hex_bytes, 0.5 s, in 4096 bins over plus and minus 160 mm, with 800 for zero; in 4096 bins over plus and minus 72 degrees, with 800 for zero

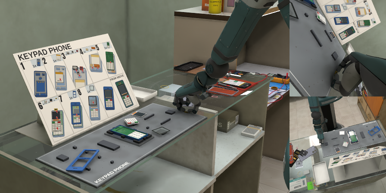R 150 530 1324, 11 96 25, -84 -5 54, 2, tips 18 34 106, 19 58 108, 6 44 66. Camera 534, 0 33 94, 100 1 0

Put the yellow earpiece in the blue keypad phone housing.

8CD76F77A7F78037E4FFF80080080080080080080080D7ED
